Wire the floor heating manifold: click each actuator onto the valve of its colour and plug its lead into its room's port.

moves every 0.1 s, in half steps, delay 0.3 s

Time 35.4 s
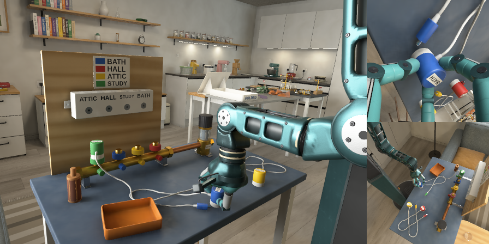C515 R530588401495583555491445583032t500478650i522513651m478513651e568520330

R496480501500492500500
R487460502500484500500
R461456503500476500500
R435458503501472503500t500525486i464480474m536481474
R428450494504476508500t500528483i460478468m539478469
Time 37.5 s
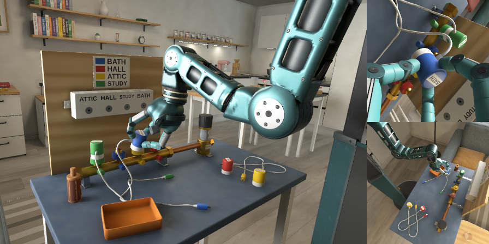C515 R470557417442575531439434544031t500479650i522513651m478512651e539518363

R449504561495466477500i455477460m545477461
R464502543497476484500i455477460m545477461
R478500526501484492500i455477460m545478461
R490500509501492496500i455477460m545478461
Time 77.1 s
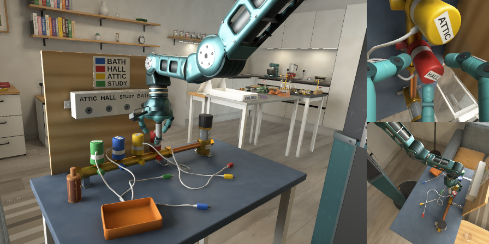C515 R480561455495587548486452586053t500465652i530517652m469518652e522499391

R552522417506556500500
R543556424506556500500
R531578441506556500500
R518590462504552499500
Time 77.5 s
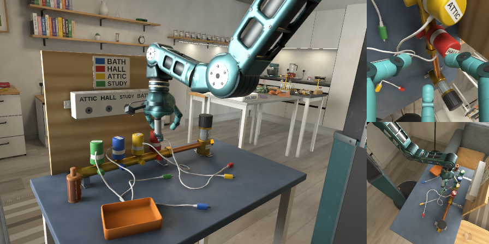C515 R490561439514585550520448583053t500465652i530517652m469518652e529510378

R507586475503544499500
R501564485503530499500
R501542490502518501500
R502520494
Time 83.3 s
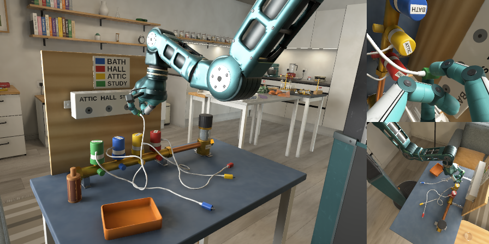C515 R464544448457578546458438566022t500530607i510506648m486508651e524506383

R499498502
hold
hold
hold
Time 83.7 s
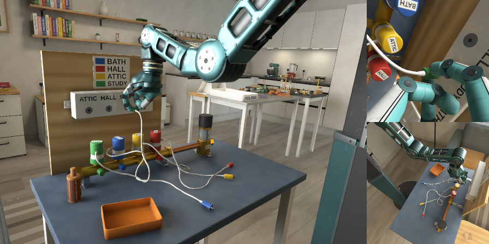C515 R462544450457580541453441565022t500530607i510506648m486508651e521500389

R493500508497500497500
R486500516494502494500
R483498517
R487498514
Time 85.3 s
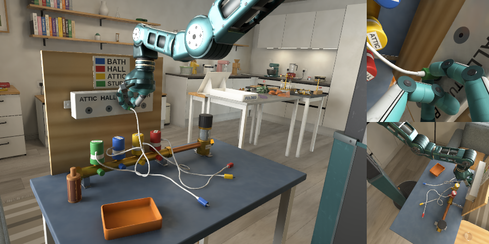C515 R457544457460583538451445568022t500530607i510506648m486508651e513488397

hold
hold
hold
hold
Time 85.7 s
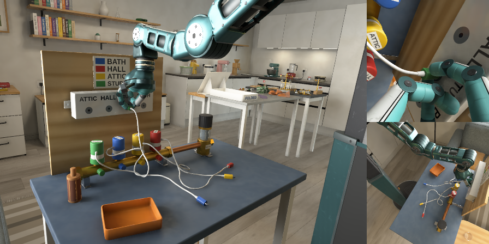C515 R457544457460583538451445568022t500530607i510506648m486508651e513488397

R495500509
R499500504
R503500499
R504500495
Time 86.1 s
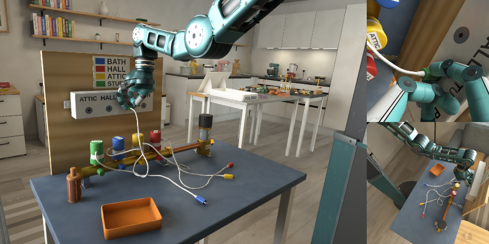C515 R457544457460583539451445568022t500530607i510506648m486508651e514489397

hold
hold
hold
R503500497i495497495m505497496
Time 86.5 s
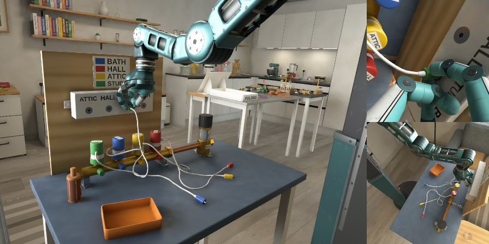C515 R457544457460583539452444568022t500530607i510506648m486508651e515491395

Rt500500499i511506498m488507498
Rm489506498
Ri511506497m489506497
Rt500500501i511506502m495503502
Rt500500501i505503505m500500503
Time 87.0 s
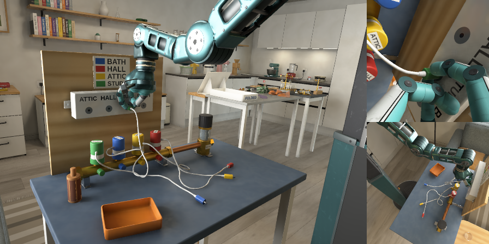C515 R457544456460583539452444568028t500530606i514508646m482511649e515491395

R500500500i500500505m503498504
Ri497499504
hold
hold
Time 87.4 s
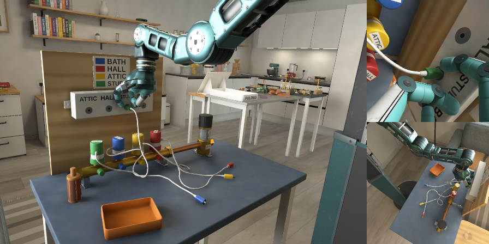C515 R457544456460583539452444568042t500530607i525515649m475515651e515491395

hold
Ri499500501
R501498498500502500500
R506490494502512501500
R511482487503522503500
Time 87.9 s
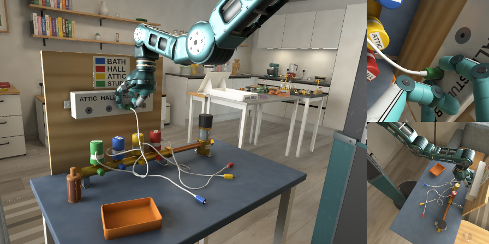C515 R457544456460583539452444568038t500530607i522513652m478513652e515491395

R518476479507534509500
R522474474512542515500
R528480463509548516500
R532488456504554514500
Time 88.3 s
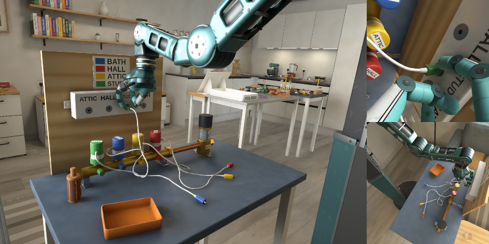C515 R460540454464580547464441572038t500530607i522513653m478513652e517497391

R536496451500556513500
R538500452496556511500
R537506454493556508500
R538512458490556505500
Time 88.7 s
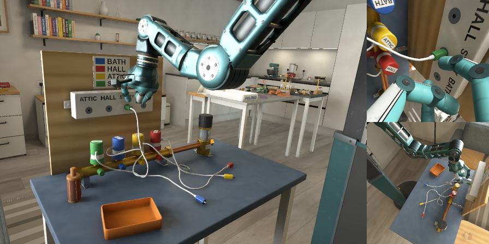C515 R467537445477575562500436577038t500530607i522513653m478513652e523507380

R537518462487554500500
R535522466486554497500
R536530468486554493500
R537534473484554490500
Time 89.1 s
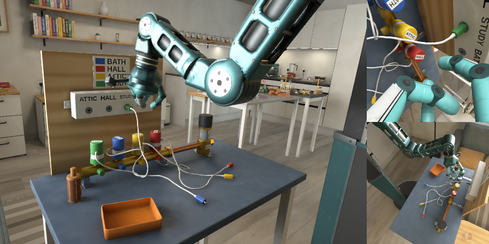C515 R474539437497578563530441575038t500530607i522513653m478513652e526511373

R536538475486556491500
R536540476488556492500
R537544479488554492500
R536546481492556493500
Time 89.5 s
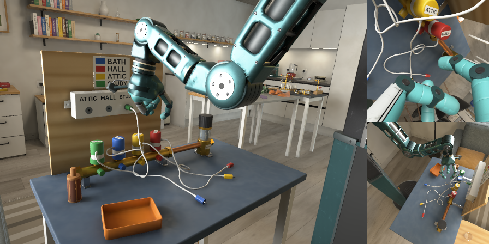C515 R484546429527583548558446561038t500530607i522513653m478513652e526511372

R536548481495556496500
R539548480496556499500
R538546482497556501500
R538548482497558501500
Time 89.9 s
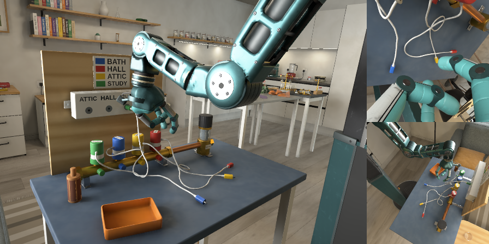C515 R491555425545584530574446540038t500530607i522513653m478513652e527512372

R538548482498556499500
R541546480500556500500
R541546480499556502500
R538546482499556502500
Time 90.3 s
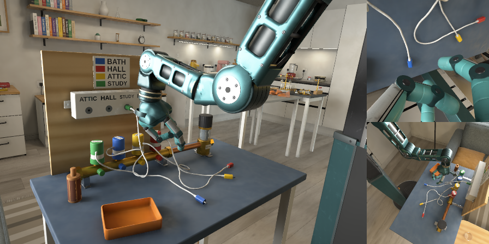C515 R499565420553584506584446508038t500530607i522513653m478513652e531513372

R536544483499550502500
R532538486499544502500
R523526489499532502500
R513518492500520500500
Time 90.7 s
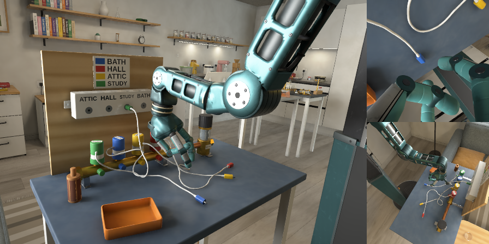C515 R507575415551585484580447473038t500530607i522513653m478513652e536516370

R506508496500510500500
R503502499
R500500500500500500500
hold
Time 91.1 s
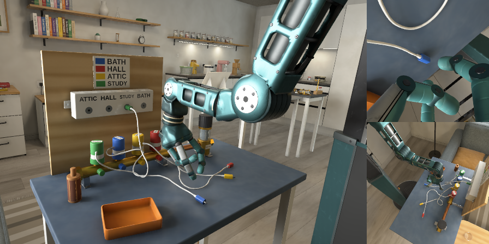C515 R512581413546585473573447457038t500530607i522513653m478513652e539517369

R501502498500502500500
R505510491503508503500
R512520485504516506500
R516528478506524508500
R516534478507526509500
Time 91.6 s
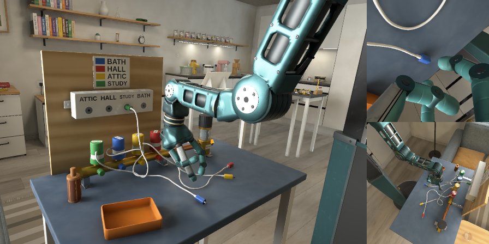C515 R512582412544586472572448454038t500530607i522513653m478513652e540517368

R515540482506522506500
R508540488505514504500
R504534495
R501526498
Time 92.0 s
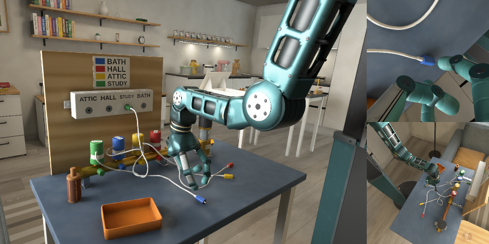C515 R515588408535589470567454442038t500530607i522513653m478513652e545519362

R500514500
hold
R500500500
hold
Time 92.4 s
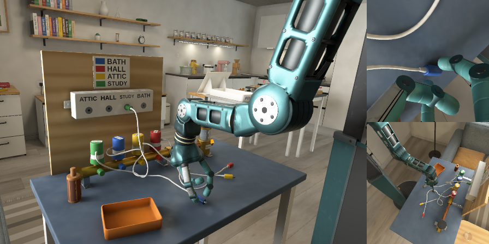C515 R515594407533589470565455438038t500530607i522513653m478513652e546520361

Ri492495500m509495500
Ri480488492m520489493
Ri479488490m520488491
Ri479488488m520488488
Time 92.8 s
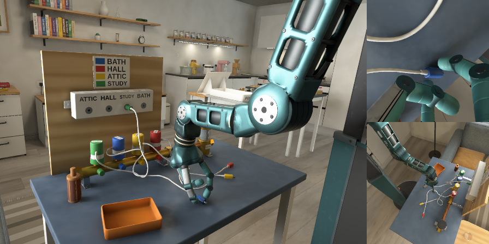C515 R515595407533590470565455438036t500530607i521512653m479512653e546520361

Ri478487484m522487484
hold
Rm521488485
hold
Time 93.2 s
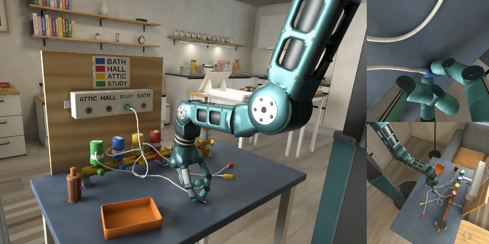C515 R515595407533590470565455438022t500530607i512507651m488507650e546520361

Rt500500499
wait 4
R498488499500490500500
R498474499498476499500
R498460499498460499500
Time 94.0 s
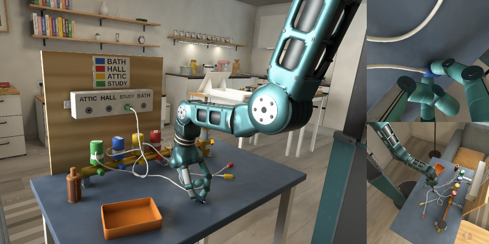C515 R515595407533590470565455438022t500530606i512507651m488507650e546520361

R497450501497450497500
R491448507497444497500
R484450516497442497500
R479456524497442497500
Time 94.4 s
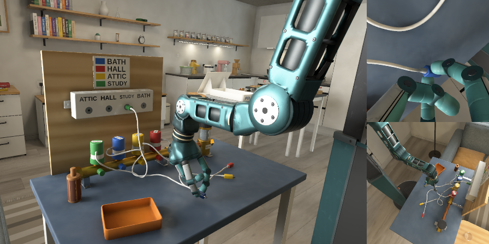C515 R515587407540589479578454458022t500529606i512507651m488507650e546520360

R476458532499442496500
R474462533499442496500
R473462535499442496500
R473462535499442496500
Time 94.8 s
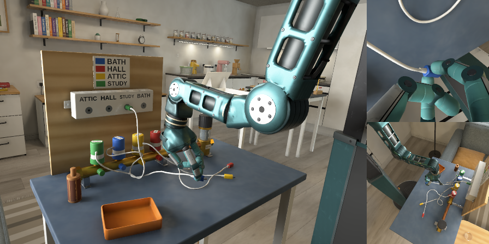C515 R512578412547588494587452490022t500530606i512507651m488507650e542519363

R472462537499442497500
R472464537501442498500
R474464538501442496500
R475462536503442497500
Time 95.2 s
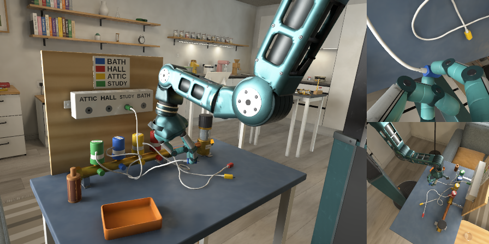C515 R506569421547586518580450532022t500530606i512507651m488507650e537516368

R475462536504442499500
R475462536508442501500
R474464538512442502500
R474466538514442503500
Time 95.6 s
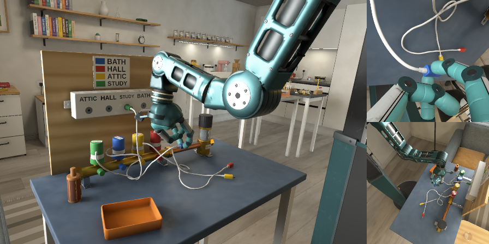C515 R501562428538585536562448559022t500530606i512507651m488507650e534515371

R474468538514444503500
R474472538514444503500
R474474539515444501500
R471476541513442498500
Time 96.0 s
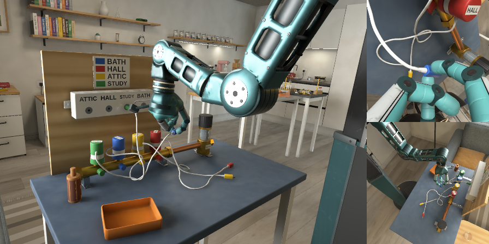C515 R494553438514581557530442576022t500530606i512507651m488507650e534514371

R471478541512442496500
R468482542511442493500
R468482542508442490500
R468484542503444491500
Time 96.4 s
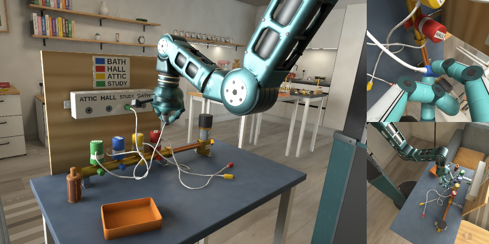C515 R488549446492576565501435576022t500529606i512507651m488507650e533513374

R468488542501448492500
R470490536497454490500
R475492529495462490500
R482494521493472491500
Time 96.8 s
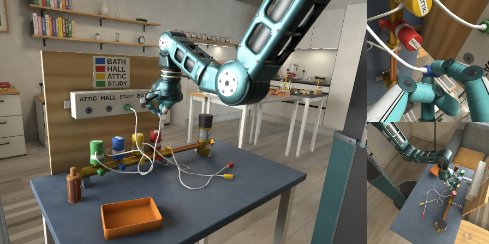C515 R480545456468575558463433565022t500530606i512507651m488507650e530508383

R488496515491482495500
R495496507495492496500
hold
R499500497500500500500
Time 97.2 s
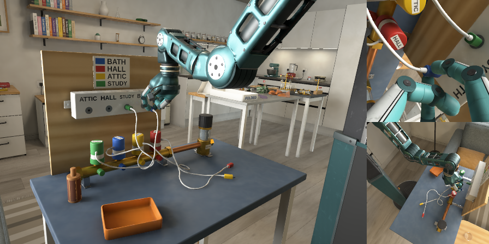C515 R476544460461579547447439558022t500530606i512507651m488507650e526501391

hold
hold
R494498506499500496500
R487496514498500489500
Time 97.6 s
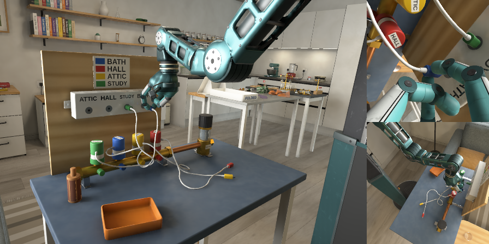C515 R475544461461580545445440558022t500530606i512507651m488507650e525501392

R484496516494500487500
R489498513491502488500
R493498508491502490500
R494496506492500493500
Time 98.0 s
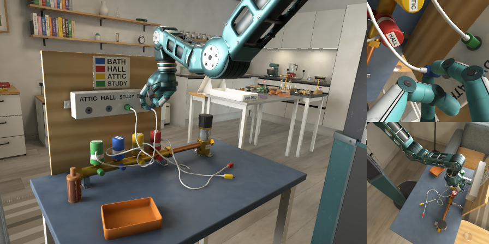C515 R473543463466583543441445559022t500530606i512507651m488507650e521495396

R494498506
R493500508
R492500512
R490498511
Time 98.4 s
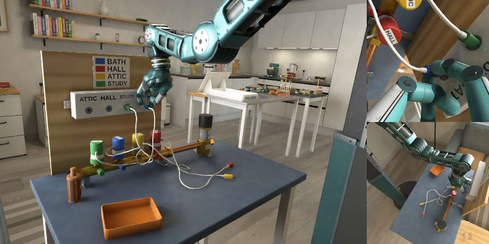C515 R472543465470587539439451563021t500529606i512507651m488507650e517489400

R488498511
R487500512
R486500516
R483500517
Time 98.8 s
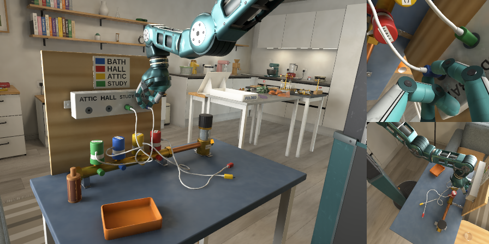C515 R471543466470587539439452563022t500530606i512507651m489507650e516485402

hold
Rt500500501
hold
hold
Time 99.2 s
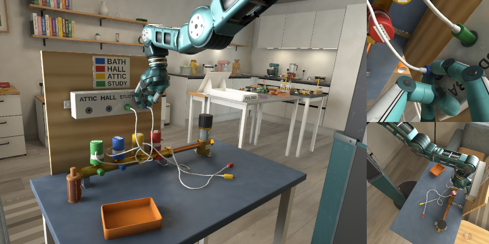C515 R470543467471588538439452563021t500530606i512507650m489507650e515482404

R491500507t500500499
R497500503
R501500498t500499500
R502500494
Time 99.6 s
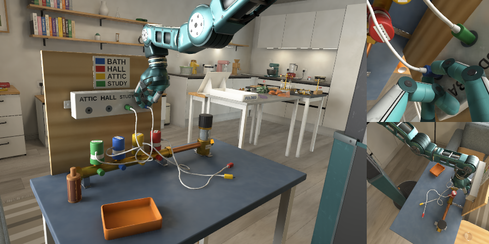C515 R470543467471588538439452563022t500530607i512507650m489507650e515483404

R502500494
R502500494
hold
hold
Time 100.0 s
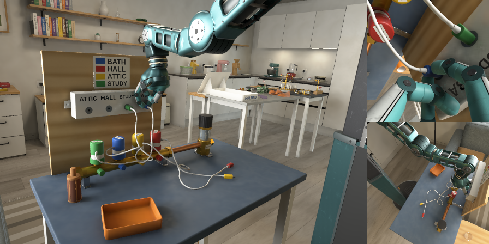C515 R470543467470587539439451563021t500529606i512507651m488507650e516486402

Rt500501500i495497495m504498496
Ri511506498m489506498
Rt500501499
Ri511506497m489506497
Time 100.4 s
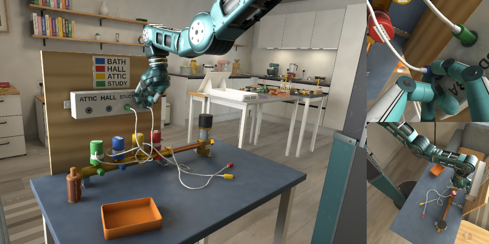C515 R470543467470587539439451563022t500529606i512507650m488507650e516486402

Rt500500501i508505502m492505502
Rt500500501i503501504m497501504
Ri499500505m501500505
Rm503498503
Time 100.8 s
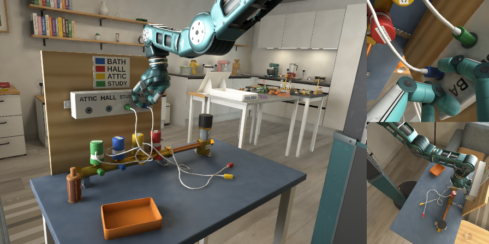C515 R470543466470587539439451563041t500530606i524514649m475514648e516486402

hold
hold
hold
R504490495505504504500
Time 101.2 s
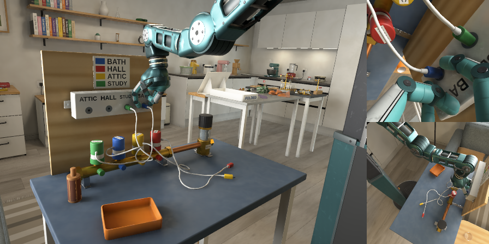C515 R471543466470587539439451563038t500530607i523513652m477513652e516486402

R510482489511508510500
R516478478521512518500
R521476471528516523500
R531482460529520527500
R541488451527524531500
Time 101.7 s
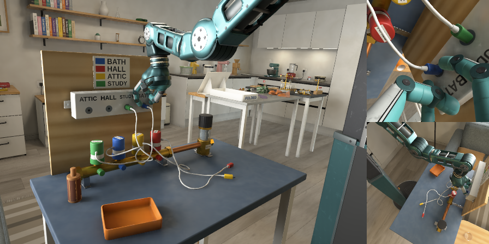C515 R472540465466581548446442561038t500530607i523513652m478513652e521495395

R556498441516532527500
R570506433501538522500
R577522449492544516500
R582538471489546513500
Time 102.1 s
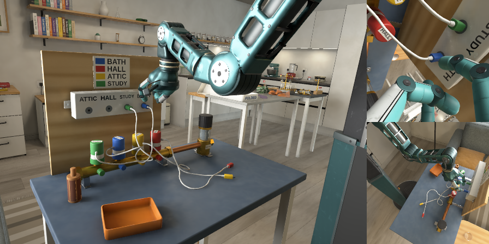C515 R481537455463564567470423557038t500530607i523513652m478513652e533512377

R584552495488546509500
R581558511488542504500
R579562521484540499500
R576564526480538495500
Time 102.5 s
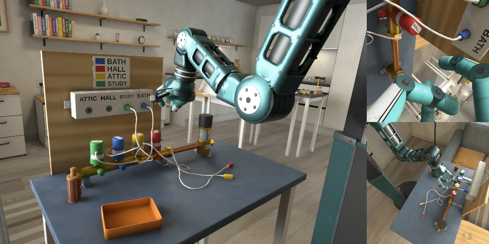C515 R496542447477565572495425566038t500530607i523513652m478513652e543518366

R574562530479538493500
R574562530475538491500
R574560530475536491500
R574562530479536493500
